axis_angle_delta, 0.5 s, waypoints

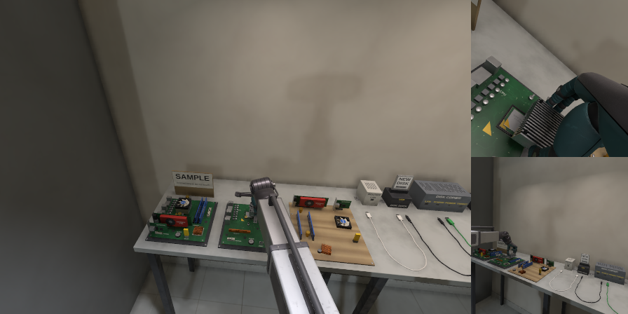R 790 93 68, -1 0 -100, 99 -10 -1, 53, tips 15 12 122, 23 80 123, 6 80 123, -8 29 64, -17 31 56. Base. Camera 44 173 782, 85 1 -52, 2 -100 0

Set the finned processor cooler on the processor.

position: 0.5 2.8 -0.9; rotation: 0.90 -0.34 0.27 0.3; gripper: 3.8; thumb: 0.1 2.2 -0.4; index: -0.1 -1.1 -0.1; middle: -0.1 -1.2 -0.2; ring: 0.0 0.0 -0.1; little: 0.1 0.0 0.2
base: 0.0 0.0 0.0
